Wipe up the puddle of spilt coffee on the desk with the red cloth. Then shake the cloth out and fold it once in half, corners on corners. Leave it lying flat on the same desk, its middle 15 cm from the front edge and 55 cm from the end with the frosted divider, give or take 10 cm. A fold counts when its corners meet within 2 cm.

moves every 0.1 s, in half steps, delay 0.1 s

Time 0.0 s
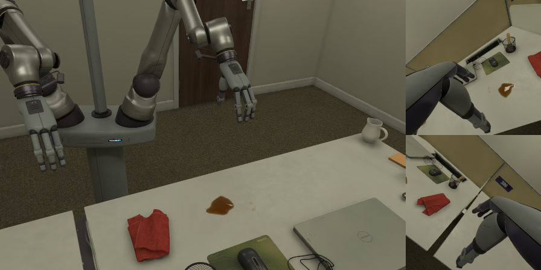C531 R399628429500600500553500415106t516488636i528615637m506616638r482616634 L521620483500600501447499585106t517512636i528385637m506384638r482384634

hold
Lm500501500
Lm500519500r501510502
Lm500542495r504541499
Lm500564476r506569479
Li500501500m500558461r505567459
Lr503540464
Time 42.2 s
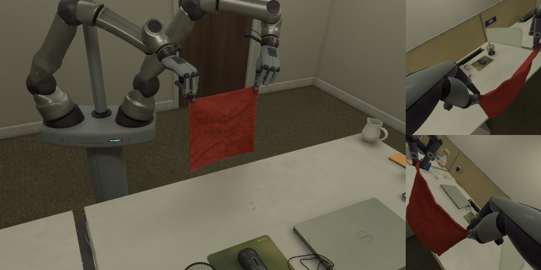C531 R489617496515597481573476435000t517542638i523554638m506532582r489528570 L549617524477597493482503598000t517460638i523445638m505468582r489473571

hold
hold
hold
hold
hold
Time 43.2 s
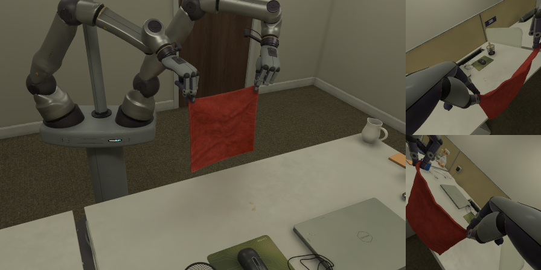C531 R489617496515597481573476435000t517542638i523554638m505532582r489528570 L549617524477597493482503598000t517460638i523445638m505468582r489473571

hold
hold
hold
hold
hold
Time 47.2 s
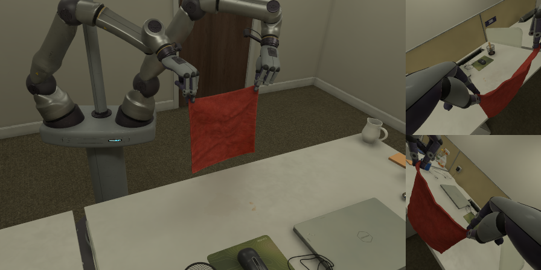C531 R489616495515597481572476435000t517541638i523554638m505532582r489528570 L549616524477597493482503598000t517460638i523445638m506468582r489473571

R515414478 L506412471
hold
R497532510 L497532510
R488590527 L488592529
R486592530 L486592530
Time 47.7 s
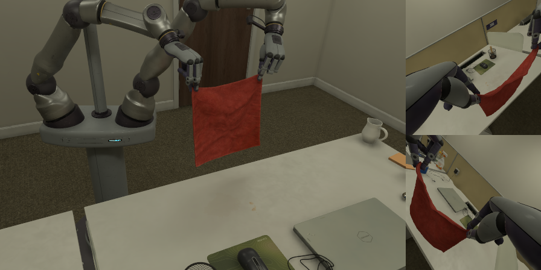C531 R490611494515597481572476435000t517541638i523554638m505532582r489528570 L549611522477597493482503598000t517460638i523445638m506468582r489473571

R492548517 L492546515
R503482494 L503480494
R512418471 L514418474
R514402470 L514400468
R508444485500500500500 L506444483
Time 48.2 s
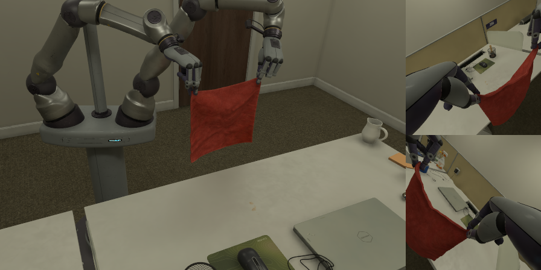C531 R491605492516597481572476435000t517541638i523554638m505532582r489528570 L550606520477597493482503598000t517460638i523445638m506468582r489473571

R499504504 L498506502
R489568521 L491570521
R486600532 L488600533
R489570523 L491566523
R497510504 L498508502
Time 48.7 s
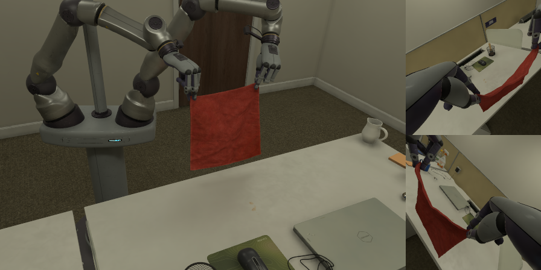C531 R489617496515597481572476435000t517541638i523554638m505532582r489528570 L548617524477597493482503598000t517460638i523445638m506468582r489473571

R509440479 L509442481
R517398466 L514398468
R511426477 L509422475
R503480496 L503478492
R494546515 L494546513
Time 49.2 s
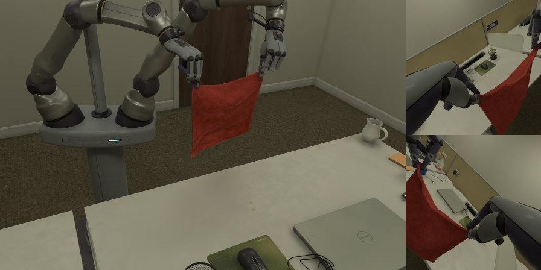C531 R492602491516597482572476435000t517541638i523554638m506532582r489528570 L550602519477597493482503598000t517460638i523445638m506468582r489473571

R486596530 L486598530
R486588528 L486586528
R492538513 L494534513
hold
hold
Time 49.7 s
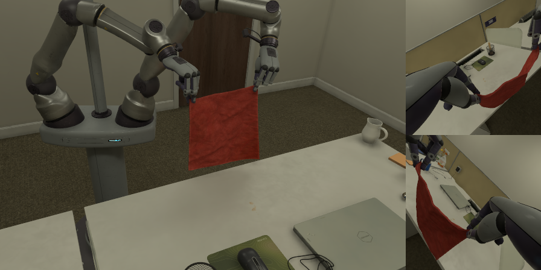C531 R489617496516597481572476435000t517541638i523554638m505532582r489528570 L548617524477597493482503598000t517460638i523445638m505468582r489473571

hold
L500500500
hold
hold
hold
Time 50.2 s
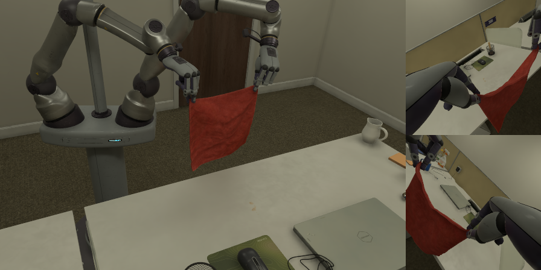C531 R489617496515597481572476435000t517541638i523554638m506532582r489528570 L548617524477597493482503598000t517460638i523445638m505468582r489473571

hold
hold
hold
R500508498508502499500 L502510500500498500500
R499520496518506498500 L502522498500494500500
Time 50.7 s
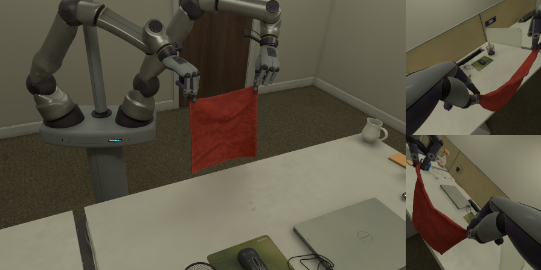C531 R489618496516597483572477434000t517541638i523554638m505532582r489528570 L548618524477597493482503598000t517460638i523445638m505468582r489473571

R497530492527508498500 L504532499502490500500
R497536490533510498500 L504538501504488501500
R498536486535510497500 L506540497504488501500
R500532482533510496500 L510536489502488500500
R511526461517508494500 L516528468498490500500
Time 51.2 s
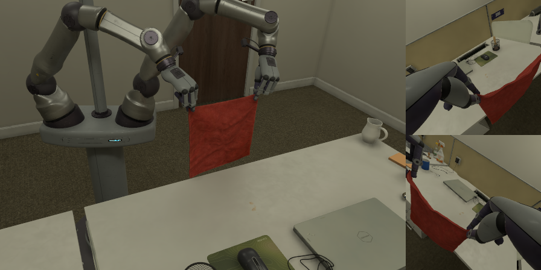C531 R489626494518598508566494425000t516541638i523554638m505532582r489528570 L549627523477597493473501596000t517460638i523445638m505468582r489473571

R524518445501506490500 L527518447492494497500
R532512430491506489500 L536510430488496496500
R537506424485506488500 L538504424488496496500
R539504419484506488500 L539502419486496496500
R539502419485504488500 L539502419487496494500
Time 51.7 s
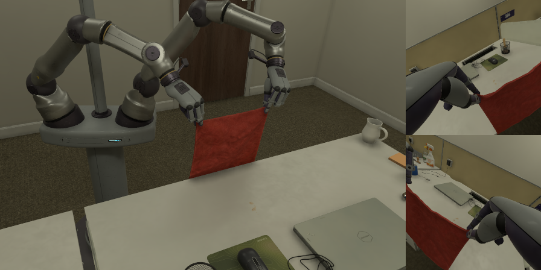C531 R498630474528596503560485421000t516541638i523554638m506532582r489528570 L559631504480596483467510594000t517460638i523445638m506468582r489473571

R539506421486504486500 L539508421487496494500
R537512422484506486500 L537512422486496496500
R533524434485508488500 L533524436486496496500
R528538445487508490500 L527538447485496494500
R522550455489510492500 L522550459485496494500
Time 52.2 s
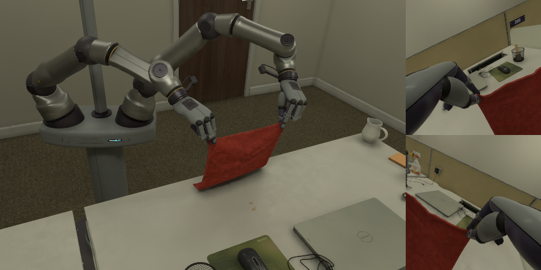C531 R507635455538592489553469421000t516541638i523554638m506532582r489528570 L568636484485594470465523591000t517459638i523445638m506468582r489473571

R522562461491510493500 L519562464484496496500
R521568464491510493500 L519568466483496494500
R519568466491510493500 L516568468483496494500
R518568468491510491500 L516570468484496496500
R516566468493512493500 L516568472484496496500
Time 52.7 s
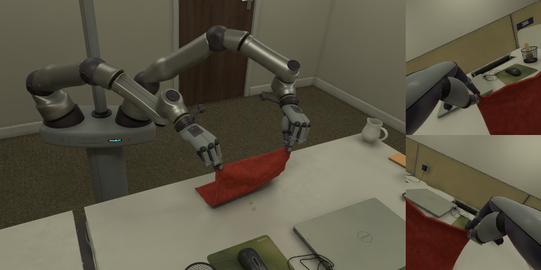C531 R512651446541589479544460420000t516542638i523554638m505532582r489528570 L573652475490590457464536586000t517459638i523445638m506468582r489473571

R511562481493510495500 L510562483487496494500
R504554499492508497500 L502554498489496494500
R492542515494504499500 L492540517
R485532534495500503500 L484532532
R478522543495500505500 L478524541
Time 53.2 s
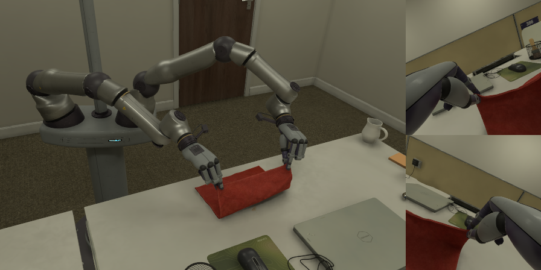C531 R512666444541586470538454419000t516542638i523554638m506532582r489528570 L573667474494586449463545581000t517459638i523445638m506468582r489473571

R479524552497500508500 L477524547
R477524551497500508500 L477524549
R477524551497500508500 L477524549
R477524549497500508500 L477524547
R477524547497500506500 L477524547
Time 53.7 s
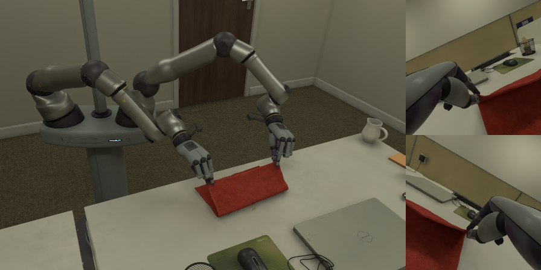C531 R505673459535587466541453421000t516542638i523554638m506532582r489528570 L567674488495586449463546581000t517459638i523445638m506468582r489473571

R480522540497500506500 L481520538
R486514530497500506500 L486514528
R494508515 L492508515
hold
hold
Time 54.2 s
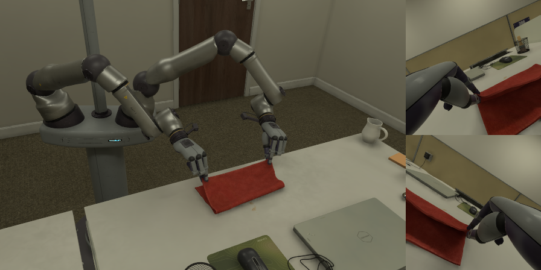C531 R502677466532588465542453422000t516542638i523554638m506532582r489528570 L563677494494586449463546581000t517459638i523445638m506468582r489473571

R500500500
hold
hold
hold
R495504505496500499500 L495504509496498499500
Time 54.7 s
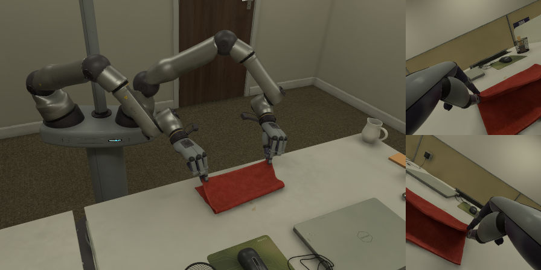C531 R502677466532588465542453422000t516542638i523554638m506532582r489528570 L563677494494586449463546581000t517459638i523445638m505468582r489473571

R490510511492500499500 L489510521494498499500
R488514516490500497500 L484516532490498497500
R485518520488500496500 L481520538488498496500
R485522520488500498500 L483524536488496496500
R486526516488500498500 L484526530490498497500
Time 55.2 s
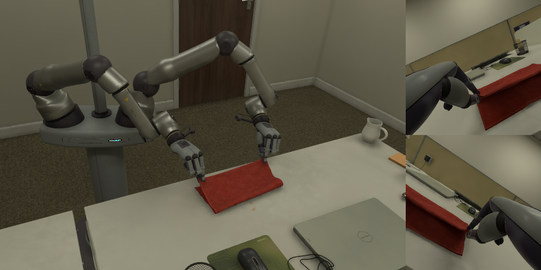C531 R499680470534584457541445427000t516542638i523554638m506532582r489528570 L559681502498581441462554575000t517459638i523445638m506468582r489473571

R488526515488500498500 L486528526492498497500
R490526513490498499500 L489528525492498499500
R492524511492498499500 L489524521492498499500
R493518507494500499500 L492518513494500497500
L497510508
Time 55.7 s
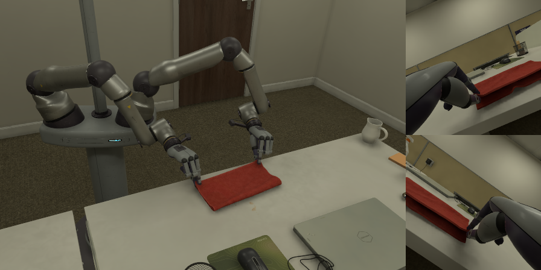C531 R496686473536579450541439432000t516542638i523554638m506532582r489528570 L556687507501577436462559571000t517459638i523445638m506468582r489473571

hold
R500500500 L500500500
hold
Rt502520493
R500498498t501514495i499490496m500500502r500500504 L502498498t501484494i499511495m500500502r500499504
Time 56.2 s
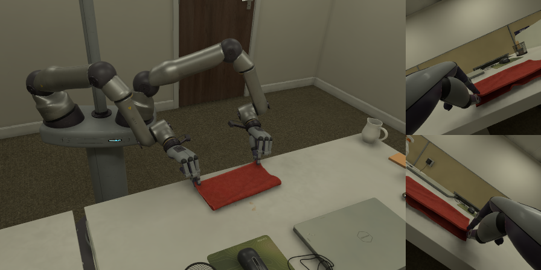C531 R496687473535579450541439433000t516542638i523554638m506532582r489528570 L556688508501577436462560571000t517459638i523445638m506468582r489473571

R503496496t501502498i501503500m500502506r500501510 L503496496t500497497i501494500m500497506r500499510
R503496494t500494499i501513501m500502509r500501510 L503496494t500505499i501489500m500498509r500497513
R503496494t501493499i502516501r500502510 L503496494t500506499i501488500r500498510
R503496496t500492500i502514499r500502510 L503496496t499507500i501491500m500499506r500498508
R500496498t499497500i500504499m500501504r500502507 Li500497500m500499504
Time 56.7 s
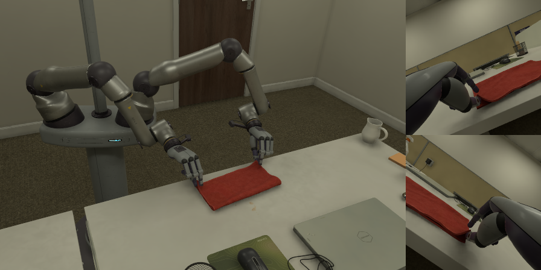C531 R497686472535579450541439433000t517535637i524569639m505534590r489530585 L557687507501577436462560571000t517464637i524432638m505466591r489470585

R495496503i500499499m500502508 L499498506m500498508
R490496511i500497500 L496498516
R483496520 L495496525
R478496525m500501502 L496494532
R476488525 L495488534
